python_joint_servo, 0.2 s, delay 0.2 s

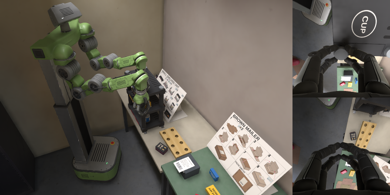R joints 15 19 91 5 66 -155 10, 558 -325 1159, 0 0 -100, 76 65 0, 0, tips 18 -8 146, 18 5 146, -18 6 146, -18 -7 146. L joints -32 28 72 16 112 157 -8, 532 -85 1151, 0 0 -100, 88 48 0, 16, tips 19 15 146, 18 -16 146, -18 -17 145, -18 16 146. Torso joints 798. Base. Camera 694 -1267 2022, -9 78 -62, 100 9 -3
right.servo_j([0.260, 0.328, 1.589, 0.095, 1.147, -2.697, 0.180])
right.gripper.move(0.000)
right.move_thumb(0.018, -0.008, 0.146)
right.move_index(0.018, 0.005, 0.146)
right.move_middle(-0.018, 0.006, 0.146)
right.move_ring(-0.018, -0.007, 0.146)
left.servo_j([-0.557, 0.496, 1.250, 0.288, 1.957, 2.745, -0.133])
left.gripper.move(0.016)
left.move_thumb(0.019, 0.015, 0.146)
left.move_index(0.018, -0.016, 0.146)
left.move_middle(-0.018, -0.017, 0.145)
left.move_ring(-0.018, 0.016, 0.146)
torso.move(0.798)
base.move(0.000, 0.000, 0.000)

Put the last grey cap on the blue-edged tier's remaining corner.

right.servo_j([0.260, 0.327, 1.590, 0.095, 1.147, -2.697, 0.179])
right.move_thumb(0.018, -0.006, 0.145)
right.move_index(0.018, 0.001, 0.145)
right.move_middle(-0.018, 0.003, 0.144)
right.move_ring(-0.018, -0.004, 0.144)
left.servo_j([-0.562, 0.473, 1.243, 0.314, 1.964, 2.737, -0.121])
left.gripper.move(0.001)
left.move_thumb(0.018, 0.009, 0.143)
left.move_index(0.020, -0.003, 0.141)
left.move_middle(-0.016, -0.007, 0.142)
left.move_ring(-0.016, 0.003, 0.141)
